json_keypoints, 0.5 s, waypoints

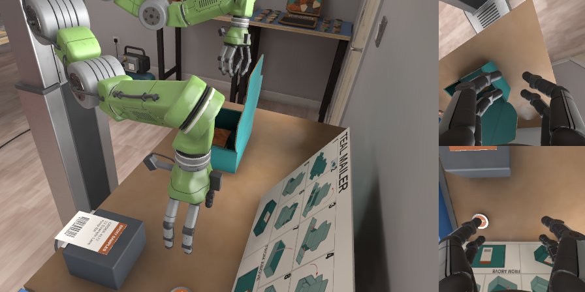R 547 -410 117, -1 0 -100, -5 100 0, 103, tips 19 -60 147, 18 59 147, -18 59 147, -18 -59 147. L 430 229 170, 1 -20 -98, 47 87 -17, 34, tips 18 25 146, 18 -25 147, -18 -24 147, -18 25 146. Base. Camera 709 -793 593, -24 78 -58, 94 33 6
{"right": {"points": [548.5, -410.7, 236.8, 550.1, -471.5, 116.6, 544.1, -349.1, 117.1], "thumb": [18.6, -59.8, 146.8], "index": [18.4, 58.7, 146.7], "middle": [-18.4, 58.8, 146.8], "ring": [-18.4, -59.0, 146.6]}, "left": {"points": [429.1, 252.7, 287.8, 442.7, 252.2, 165.6, 417.5, 205.2, 174.9], "thumb": [18.0, 25.0, 146.5], "index": [18.4, -25.2, 146.9], "middle": [-18.4, -24.5, 146.8], "ring": [-18.4, 24.5, 146.5]}, "base": [0.0, 0.0, 0.000]}

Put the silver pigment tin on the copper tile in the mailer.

{"right": {"points": [571.3, -508.6, 197.2, 574.8, -569.9, 77.2, 567.7, -447.4, 77.2], "thumb": [18.6, -59.6, 146.8], "index": [18.4, 58.3, 146.7], "middle": [-18.4, 59.2, 146.7], "ring": [-18.4, -59.7, 146.5]}, "left": {"points": [429.4, 252.8, 287.7, 442.8, 252.3, 165.4, 417.7, 205.5, 174.7], "thumb": [17.9, 25.5, 147.1], "index": [18.4, -24.8, 146.9], "middle": [-18.4, -24.4, 146.3], "ring": [-18.4, 25.3, 146.1]}, "base": [-0.3, 0.1, 0.000]}
